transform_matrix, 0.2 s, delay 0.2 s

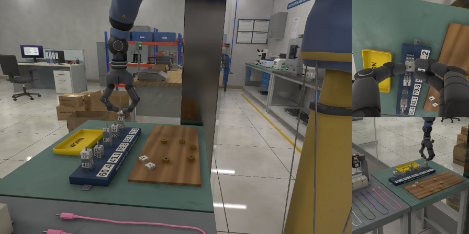R -261 -953 110, 0 -1 -100, 12 99 -1, 17, tips 0 -21 159, 15 19 160, -15 18 160. Base. Camera 629 -837 373, -94 12 -31, 12 99 3
matrix: -0.993 0.121 0.000 -0.261 0.121 0.993 -0.006 -0.953 -0.001 -0.006 -1.000 0.110; gripper: 0.017; thumb: 0.000 -0.021 0.159; index: 0.015 0.019 0.160; middle: -0.015 0.018 0.160
base: 0.000 0.000 0.000

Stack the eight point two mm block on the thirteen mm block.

matrix: -0.993 0.121 0.000 -0.260 0.121 0.993 -0.006 -0.953 -0.001 -0.006 -1.000 0.101; gripper: 0.002; thumb: 0.000 -0.011 0.153; index: 0.015 0.011 0.157; middle: -0.015 0.011 0.157
